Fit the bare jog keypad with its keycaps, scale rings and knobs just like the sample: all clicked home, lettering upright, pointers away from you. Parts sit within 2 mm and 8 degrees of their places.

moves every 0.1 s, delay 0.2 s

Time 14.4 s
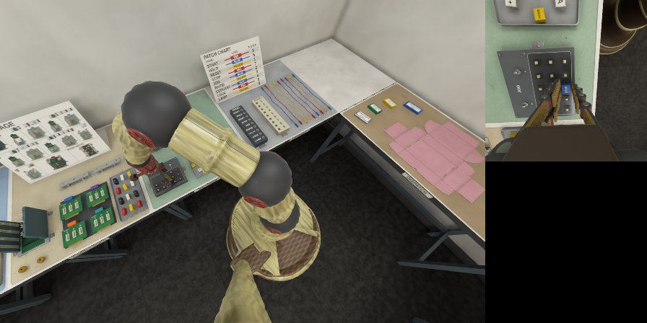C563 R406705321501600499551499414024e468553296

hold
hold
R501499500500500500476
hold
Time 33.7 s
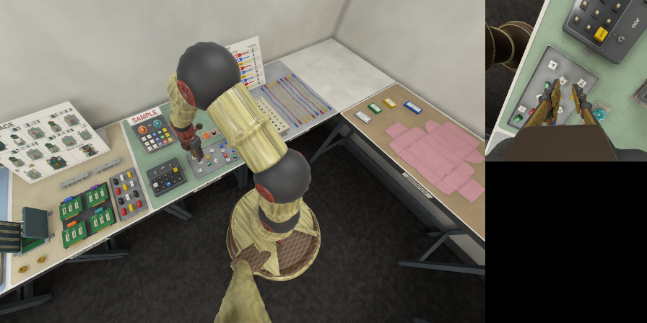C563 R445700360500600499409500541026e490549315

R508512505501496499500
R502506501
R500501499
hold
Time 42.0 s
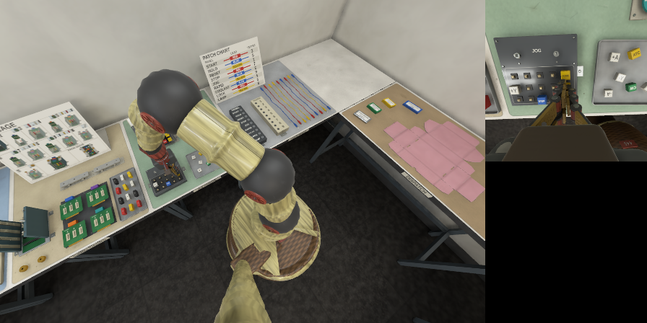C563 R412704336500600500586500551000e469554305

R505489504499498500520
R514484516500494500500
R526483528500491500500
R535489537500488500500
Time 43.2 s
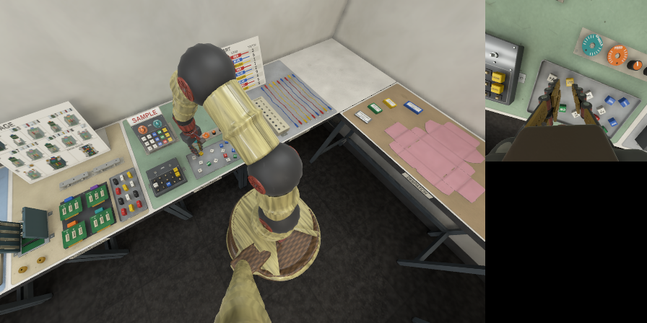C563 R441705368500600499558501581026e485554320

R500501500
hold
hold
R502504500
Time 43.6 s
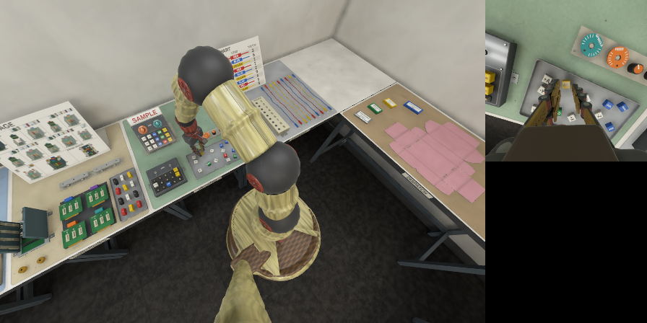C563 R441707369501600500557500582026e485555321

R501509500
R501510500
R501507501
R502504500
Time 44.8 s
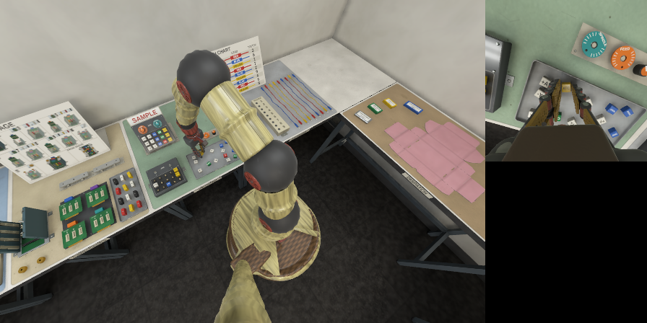C563 R441711369501600500557500582020e483558323

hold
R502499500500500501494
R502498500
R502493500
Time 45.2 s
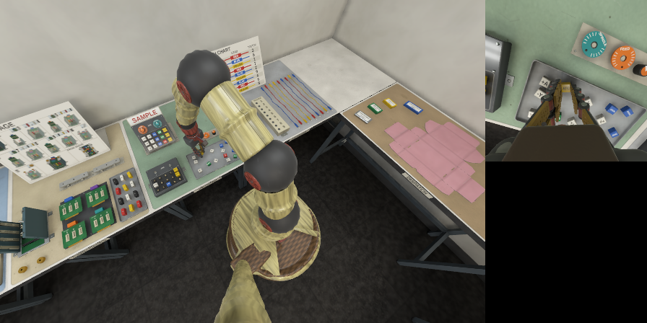C563 R441711369501600500557500582019e483558323

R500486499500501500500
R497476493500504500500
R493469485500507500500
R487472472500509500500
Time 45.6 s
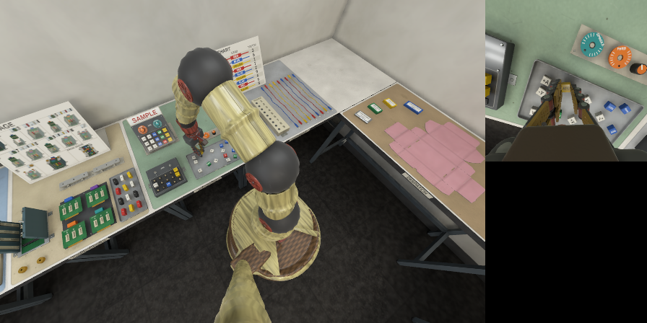C563 R441706368500600500559500581019e485554320

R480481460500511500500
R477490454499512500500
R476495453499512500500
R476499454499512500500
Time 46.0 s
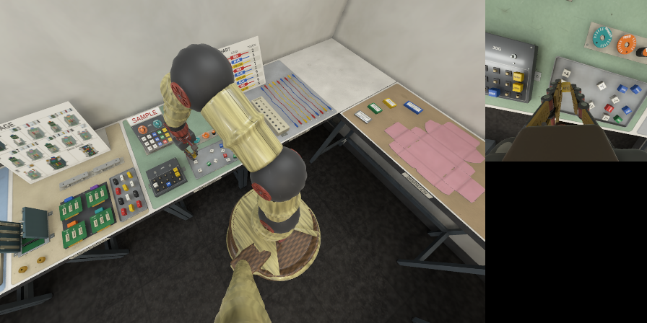C563 R432698353501600501571499570019e484548309

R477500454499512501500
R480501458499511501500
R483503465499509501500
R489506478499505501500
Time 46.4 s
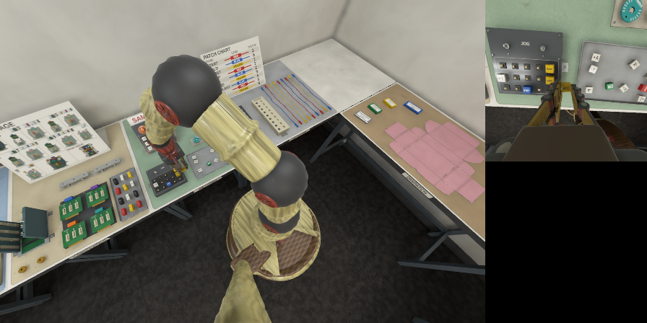C563 R423698334501600501583499556019e480547300

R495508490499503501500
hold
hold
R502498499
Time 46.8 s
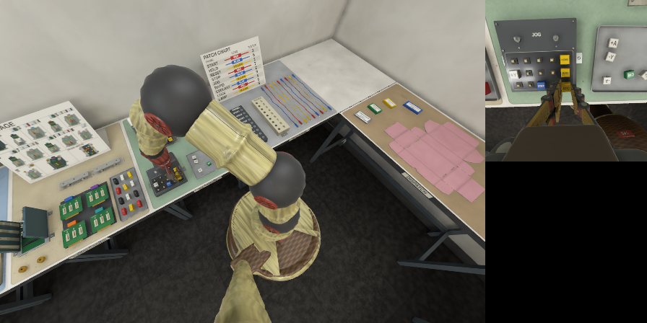C563 R419701328501600500586500552019e477549299

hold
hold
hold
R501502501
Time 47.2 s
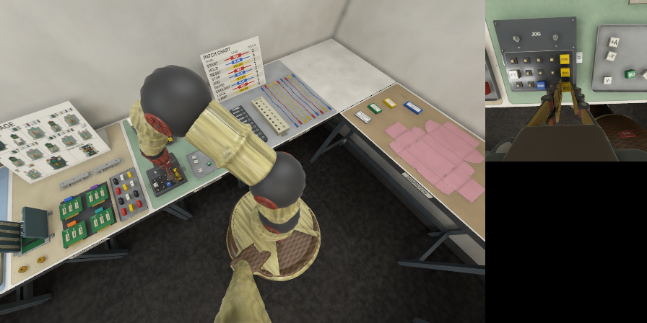C563 R419701327500600500586500552019e477549299

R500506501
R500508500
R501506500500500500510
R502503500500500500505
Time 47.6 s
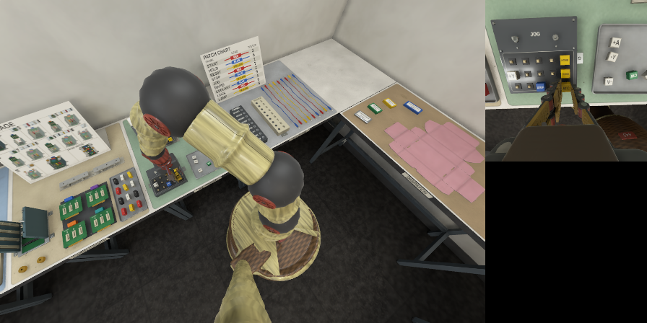C563 R419704328501600499586500552019e475551299

R502502500
hold
hold
hold
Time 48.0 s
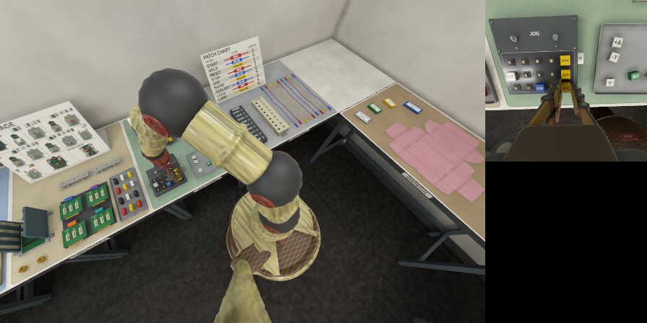C563 R419705328501600499586500552023e474551300

R502496499
R502491500
R501486501
R500489501
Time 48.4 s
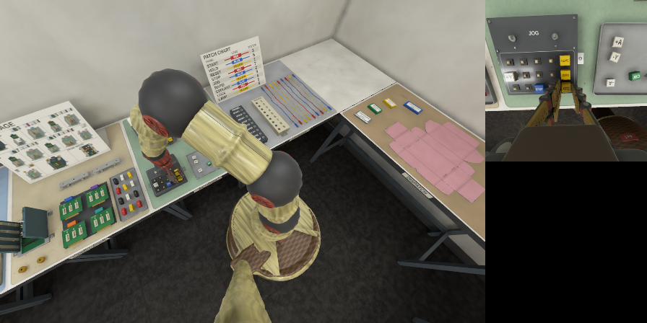C563 R419704328501600499586500552024e475551299

hold
hold
R501499500500500500476
hold
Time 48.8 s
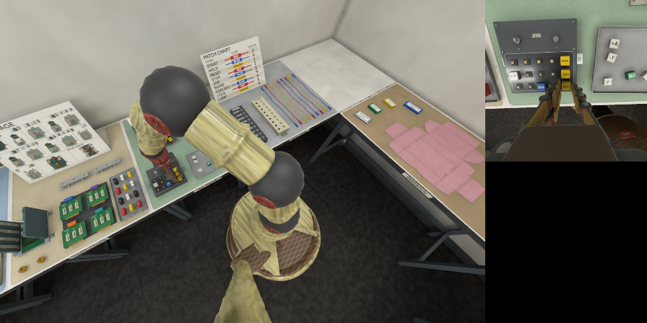C563 R418702328501600499586500552024e476549299

hold
hold
hold
hold
hold
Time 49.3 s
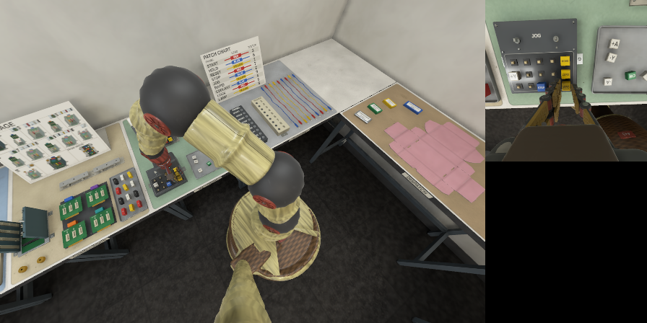C563 R419702328501600500586500552017e476549299

hold
R502499500
R502505500
R501511500
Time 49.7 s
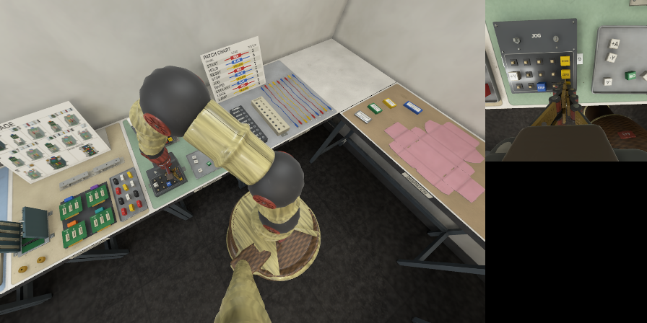C563 R419702328501600500586500552000e476549299

R501515500
R501515500
R501516500
hold
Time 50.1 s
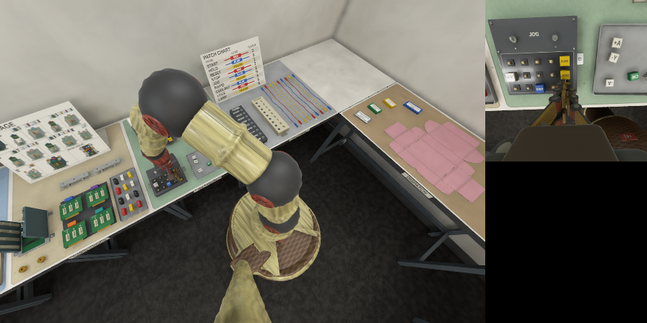C563 R418704329500600500586500551000e473552301

hold
R502502501
R505489503500501500520
R518484511500502500500
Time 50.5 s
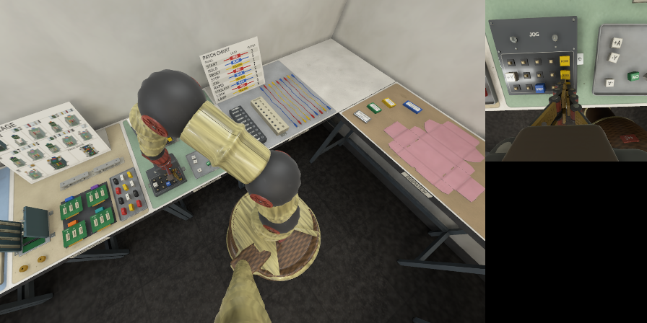C563 R417704329500600500586500551000e472552301

R534483519500503500500
R546489526500504500500
R549494531501505500500
R549498533501505500500
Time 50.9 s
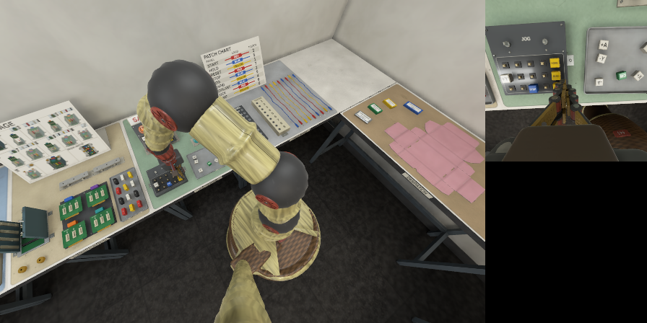C563 R428699334500600499588500548001e484546302

R548499533501504499500
R549499533500504499500e518496518
R550499532500505499500e519497518
R550500533501505499500
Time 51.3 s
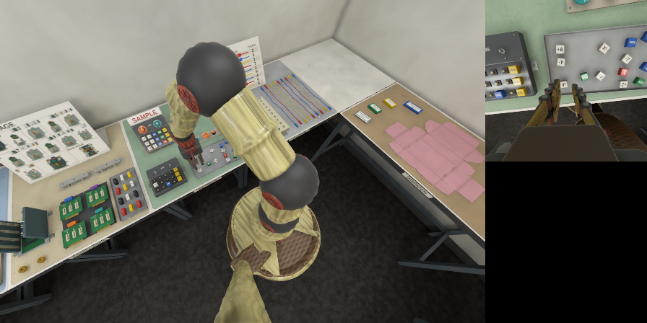C563 R448699348500600499591500542026e494544308

R549503531501505499500
R543508528501504499500
R535513523501503499500
R521515514501502499500
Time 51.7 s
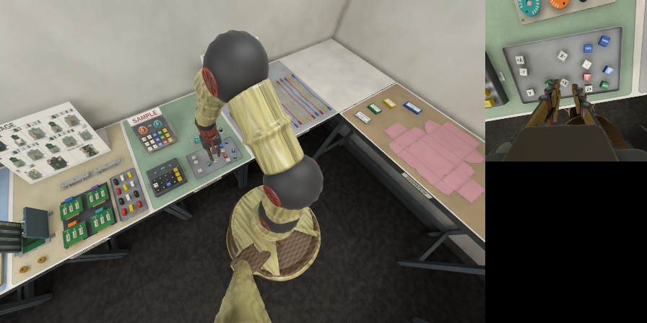C563 R469701361499600499594501535026e502545315

R508513505501501499500
R502507501
hold
hold
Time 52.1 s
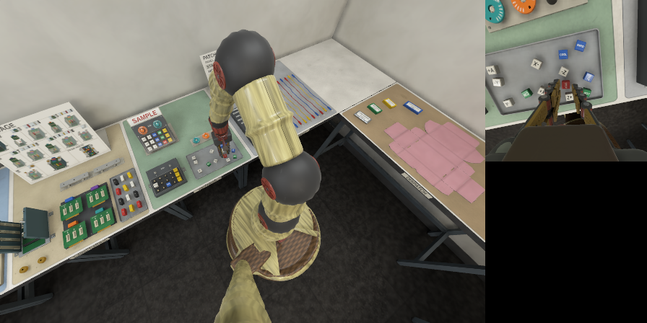C563 R476708366500600499594500533026e502548320

hold
R500504499
R500509498500501500500
R500510499
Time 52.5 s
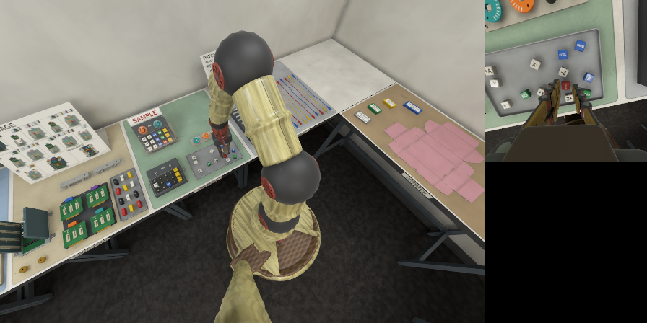C563 R476708367500600500594500533026e502549321

R500508500500500500489
R501504499
hold
hold
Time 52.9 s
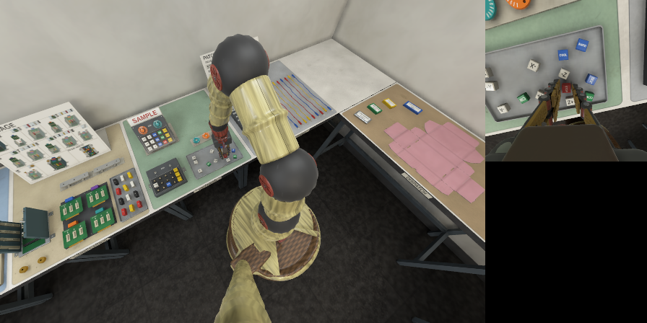C563 R476712366501600499595499532026e501551323

hold
R501499499
hold
R501499499500500500494
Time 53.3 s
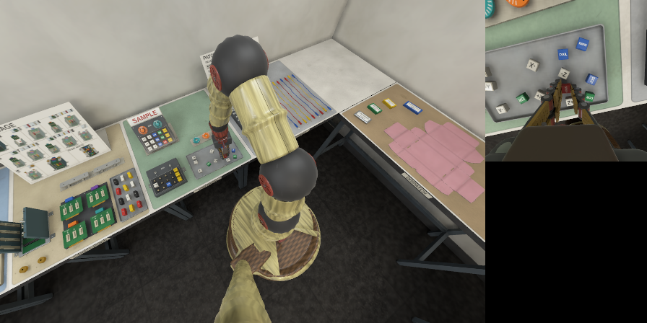C563 R476712366501600500595500532019e501551323

R501498499
R501493499
R500485499500498500500
R494475495500489500500
R485469489500479500500
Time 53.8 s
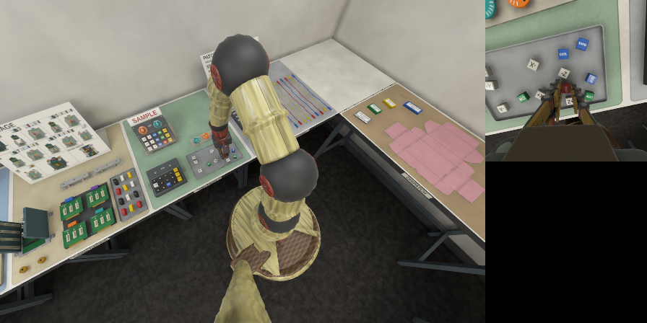C563 R476710366501600500594499533019e502549321

R471473480500471500500
R459482472500467500500
R453491469499465500500
R452496469499464501500
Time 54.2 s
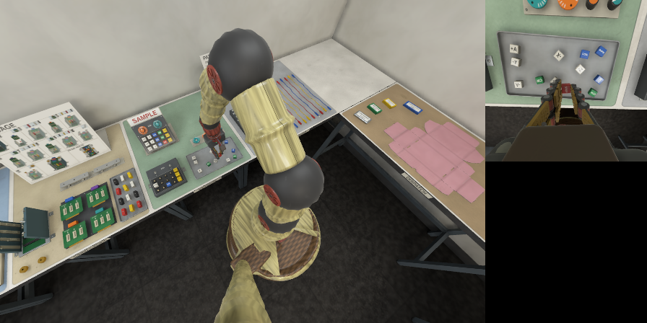C563 R464699358501600501574499568019e499543311

R453499468499464501500
R453499468499464501500
R453499468499465501500
R453499468498465501500
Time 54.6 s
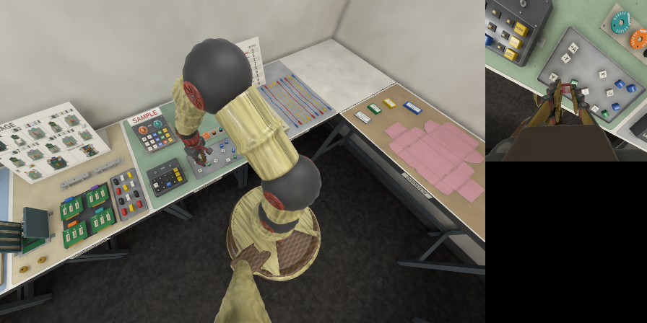C563 R444698345502600501528499596019e490544304

R452500468499464501500
R453500469499465501500
R458502471499468501500
R465504476499473501500
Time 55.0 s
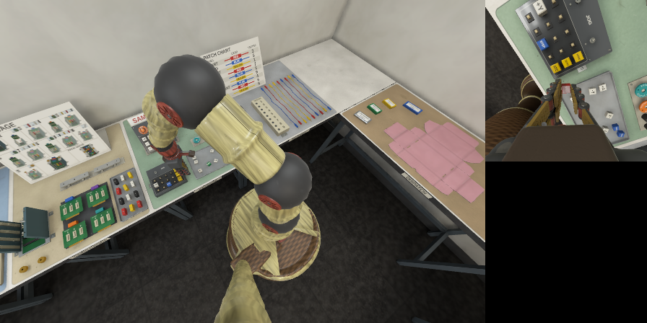C563 R423698331502600501476500597019e480547299

R479507484499482501500
R490507493499491501500
R498504498499496502500
R501501500
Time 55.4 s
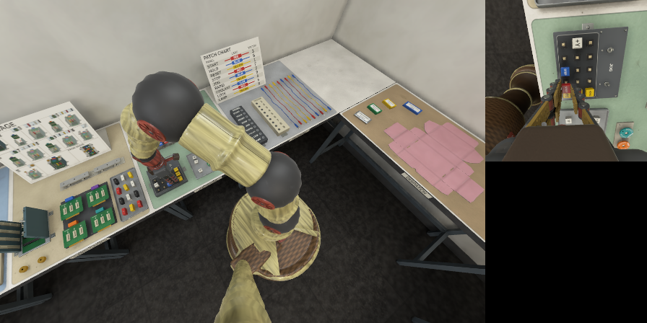C563 R413701324501600500449501586019e473551297

hold
hold
R500502499500501500500
R500505499500502500500
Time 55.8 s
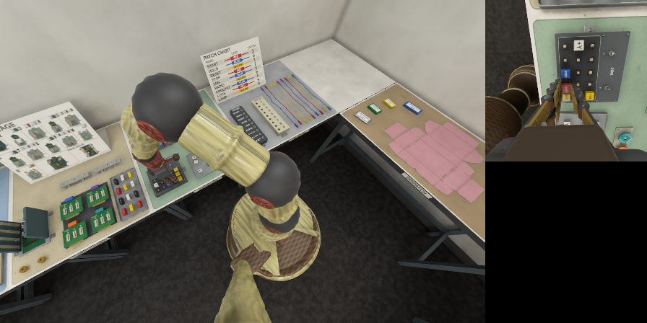C563 R412702324500600500448500585019e473551297

R501507500
R501506500500500500510
R502503500500500500505
hold
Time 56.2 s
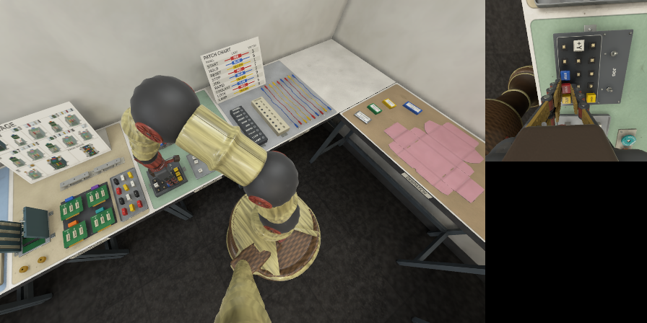C563 R412705324500600499449501586019e471553298

hold
hold
hold
R501497500
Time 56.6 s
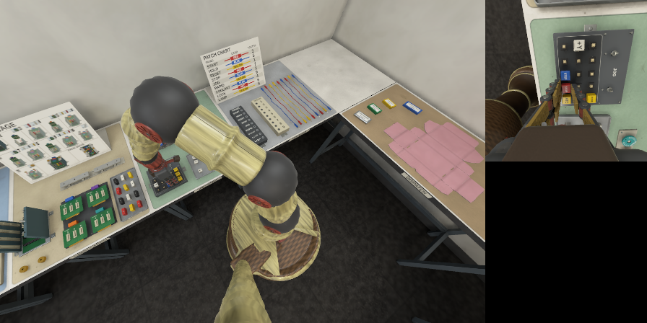C563 R412706324501600499449501586024e470553298

R502491499
R503486500
R502489500
hold
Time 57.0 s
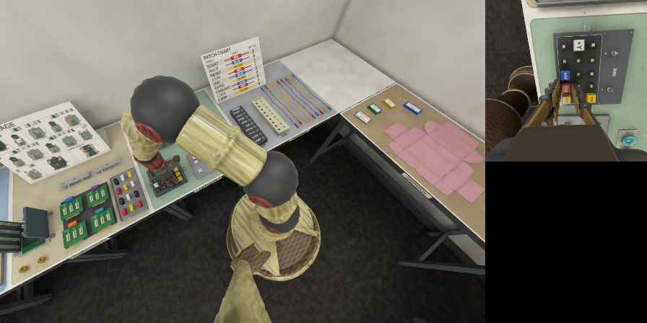C563 R412703324500600500449501586024e472552297

R501499500
R501499500500500500476
hold
hold
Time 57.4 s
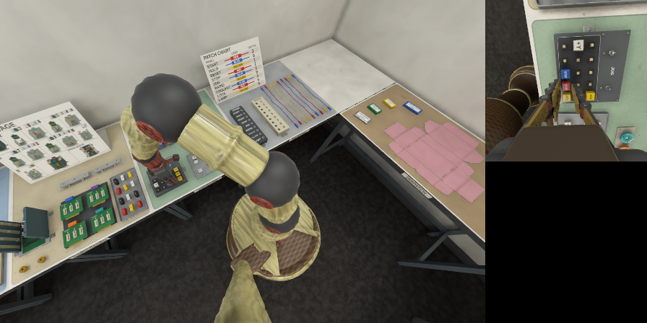C563 R412703324501600500449501586024e472551297

hold
hold
R501498500
hold
hold
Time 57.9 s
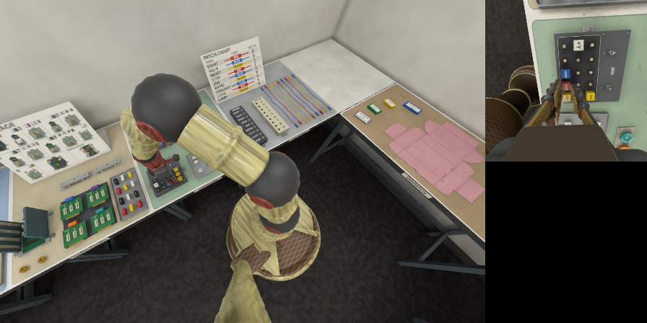C563 R412703324501600500449501586012e472551297

R502499500
R502505500
R501511500
R501514500
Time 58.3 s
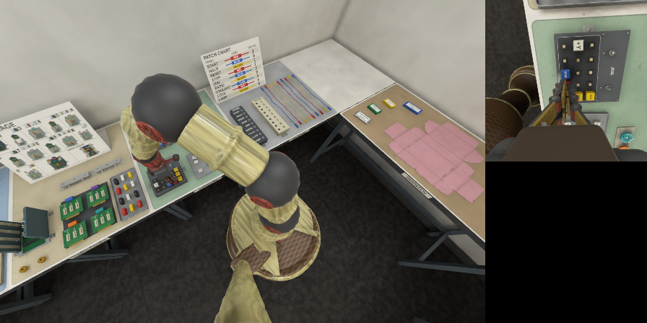C563 R412703324500600500449501586000e472552298

R501516500
R501517500
hold
hold
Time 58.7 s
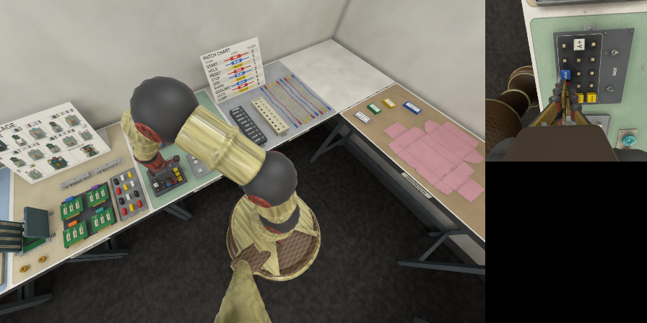C563 R410705325500600500449500586000e468554300

R502502500
R505490502501501500520
R517484511501504500500
R532483519500507501500
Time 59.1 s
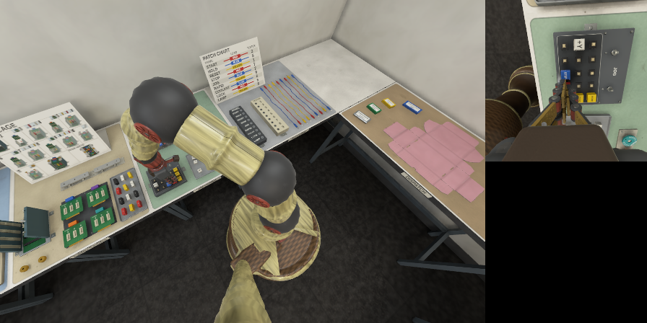C563 R412705325501600499449501586000e471552298

R544489525500509501500
R548494529500510500500
R547498531500510499500
R545499532501510499500
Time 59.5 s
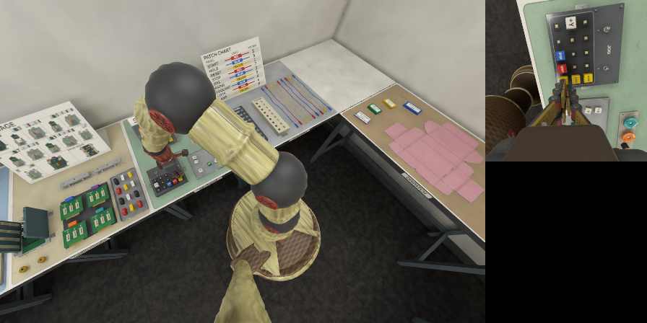C563 R426700333500600500459500591005e482547302

R547499532501510499500
R548498532501510500500
R548498532501511500500
R548498531500511499500
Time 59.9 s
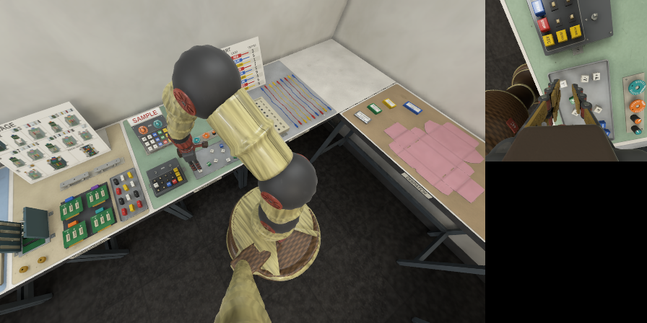C563 R446700347500600499474501596026e493545307

R547499532500510499500
R547500532501510499500
R548500532501511498500
R547502531501510498500
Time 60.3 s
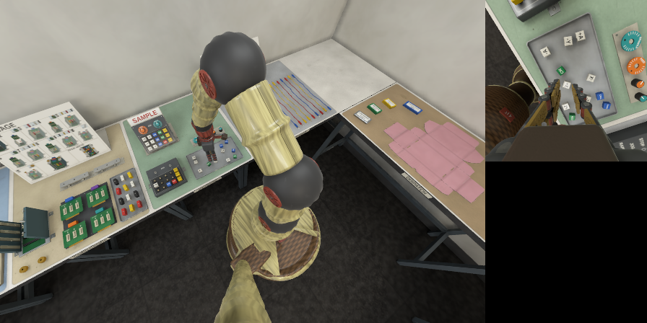C563 R466700361499600499489501599026e502544314

R541508528501509499500
R532514522501508499500
R519515513501505499500
R507512505501502499500
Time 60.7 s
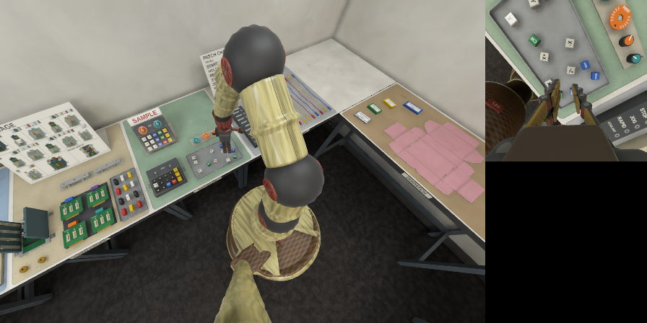C563 R484703373499600499504501600026e508547321

R501506500501501499500
hold
R500499499
hold
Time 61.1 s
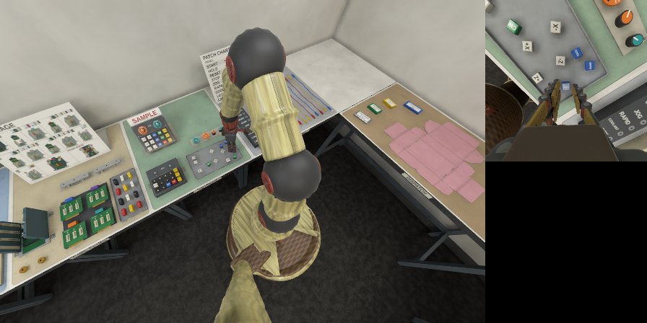C563 R487708375500600500508500600026e508549324

hold
R500504500
R500508500
R500510499
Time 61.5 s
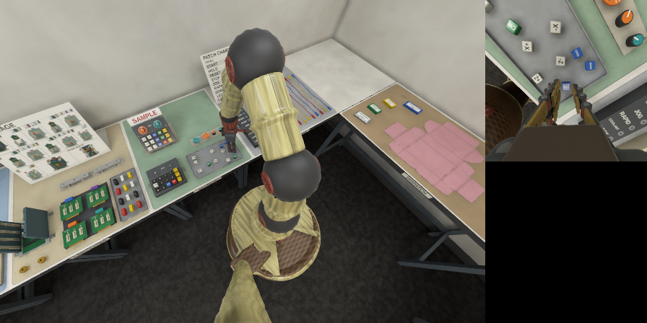C563 R487708375501600500508500600026e508550325

R501508499500500500489
R501504499
hold
hold
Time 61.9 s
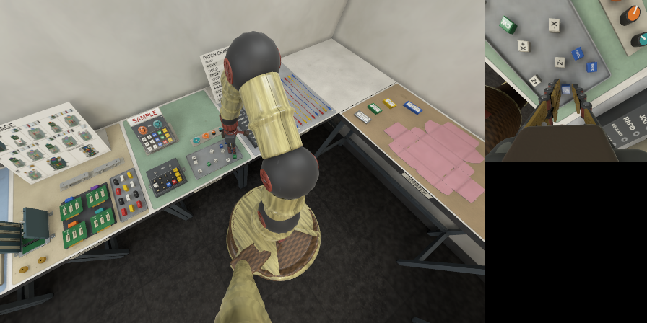C563 R487712375501600500508500600026e507552327

hold
hold
hold
R501499499500500500494
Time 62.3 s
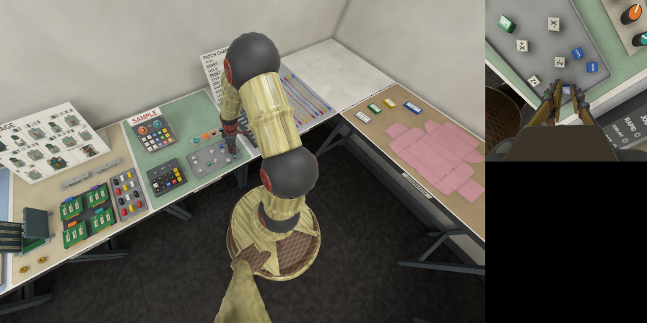C563 R487712375501600500508500600020e507552327

R501498499
R501492499
R499484499500501500500
R491474494500505500500
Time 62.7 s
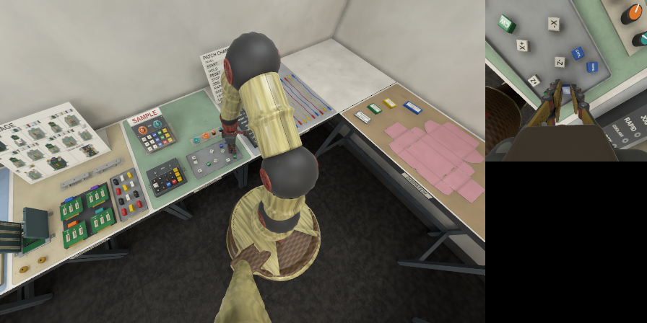C563 R487712375501600500508500600019e507551326

R480468488500510500500
R465473480500514500500
R453483472499515500500
R446492469499516501500
